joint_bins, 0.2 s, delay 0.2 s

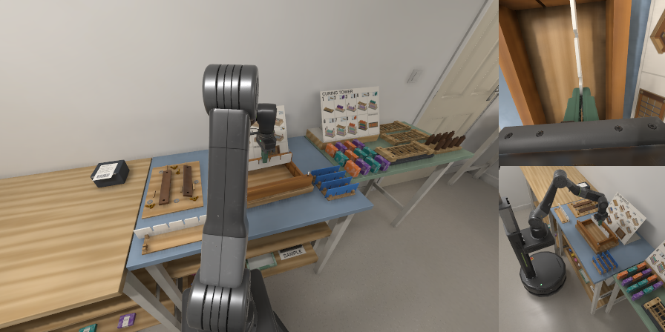R joints 22 40 70 0 70 -115, 556 -269 984, 0 0 -100, 100 5 0, 3. Torso joints 437. Base. Camera -85 -24 1490, 76 -20 -62, -26 -97 0

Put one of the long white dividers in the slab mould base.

128 129 129 128 126 128 1 128 128 128 128
